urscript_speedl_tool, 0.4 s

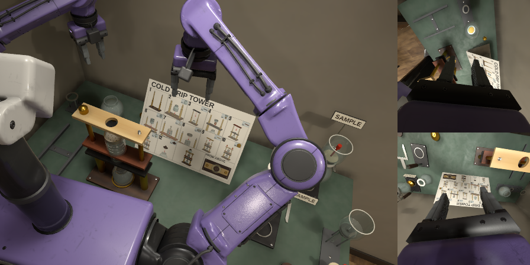R 37 526 527, 0 100 0, -100 0 7, 74. L -266 616 741, 1 100 0, 78 -1 63, 40. Base. Camera 1729, 8 79 60, 99 -11 0

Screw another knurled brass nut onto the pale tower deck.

speedl(in_tool([0.001, -0.002, 0.001, 0.00, 0.00, 0.00]), a=5) # right
rq_move(55) # right
speedl(in_tool([-0.002, 0.002, 0.001, 0.00, 0.00, 0.00]), a=5) # left
rq_move(148) # left
set_base([0.001, 0.000, -0.527])
